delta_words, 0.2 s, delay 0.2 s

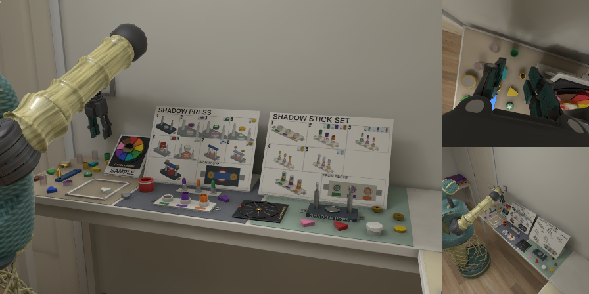R -509 445 1853, 5 98 20, 94 2 -33, 47. Base. Camera 584, 0 27 96, 100 1 0

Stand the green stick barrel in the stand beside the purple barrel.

R left 3 down 58 away 37 tipaway 1 B500500500
